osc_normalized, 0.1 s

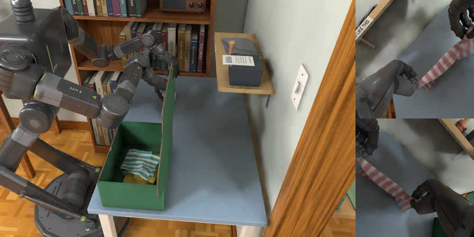R 471 108 871, 3 0 -100, 100 2 3, 0, tips 16 43 122, 21 57 125, 4 58 124, -12 53 121, -27 55 110. L 499 306 872, 4 -1 -100, -95 31 -4, 0, tips 17 -42 122, 21 -57 124, 4 -57 125, -12 -53 122, -28 -56 109. Base. Camera 526 -984 1623, 1 78 -62, 100 0 1

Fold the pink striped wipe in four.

[-0.022, 0.007, -0.016, 0.002, -0.006, 0.000, 1.00, 0.000, 0.000, 0.000, 0.000, 0.000, 0.000, 0.000, 0.000, 0.000, 0.000, 0.000, 0.000, 0.000, 0.000, 0.000, -0.021, 0.004, -0.018, 0.002, -0.009, 0.000, 0.99, 0.000, 0.000, 0.000, 0.000, 0.000, 0.000, 0.000, 0.000, 0.000, 0.000, 0.000, 0.000, 0.000, 0.000, 0.000, 0.000, 0.000, 0.000]
